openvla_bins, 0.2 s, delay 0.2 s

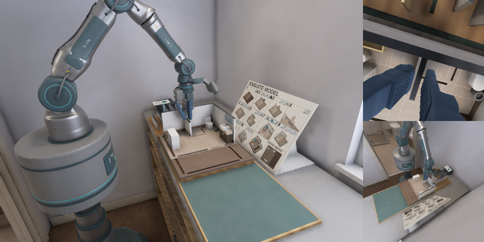R 36 -20 1097, 9 91 41, 95 -20 25, 14. Base. Camera 562, -7 -91 -41

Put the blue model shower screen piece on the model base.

118 107 138 128 128 128 59 128 128 128
